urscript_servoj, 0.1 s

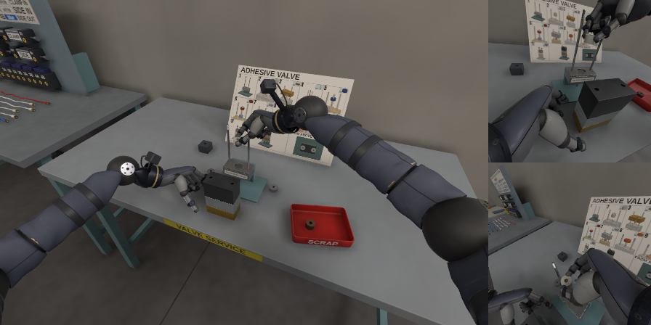R joints 80 2 -71 57 -98 45 -134, 653 187 181, -22 67 -71, 95 31 0, 10, tips 15 28 124, 16 60 125, 6 45 63, -10 42 56, -22 42 50. L joints 22 55 -21 95 94 -52 14, 547 263 38, -9 -70 -71, -99 12 1, 59, tips 15 4 125, 15 -98 126, 6 -43 74, -10 -40 66, -22 -39 60. Torso joints 613. Base. Head 16 39. Camera 133 23 536, 75 22 -63, 28 -96 0
servoj([1.3958, 0.0308, -1.2403, 0.9985, -1.7082, 0.7865, -2.3405]) # right
rq_move(229) # right
set_thumb([0.015, 0.028, 0.124]) # right
set_index([0.016, 0.060, 0.125]) # right
set_middle([0.006, 0.045, 0.063]) # right
set_ring([-0.010, 0.042, 0.056]) # right
set_little([-0.022, 0.042, 0.050]) # right
servoj([0.3789, 0.9627, -0.3667, 1.6530, 1.6455, -0.9150, 0.2466]) # left
rq_move(98) # left
set_thumb([0.015, 0.004, 0.125]) # left
set_index([0.015, -0.098, 0.126]) # left
set_middle([0.006, -0.043, 0.074]) # left
set_ring([-0.010, -0.040, 0.066]) # left
set_little([-0.022, -0.039, 0.060]) # left
set_torso([0.613])
set_base([0.000, 0.000, 0.0000])
set_head([0.2807, 0.6803])

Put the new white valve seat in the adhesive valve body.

servoj([1.3208, 0.0310, -1.2634, 0.9844, -1.7253, 0.7193, -2.3795]) # right
rq_move(255) # right
set_thumb([0.016, 0.042, 0.120]) # right
set_index([0.018, 0.048, 0.121]) # right
set_ring([-0.011, 0.042, 0.056]) # right
set_little([-0.021, 0.041, 0.051]) # right
set_little([-0.021, -0.039, 0.059]) # left
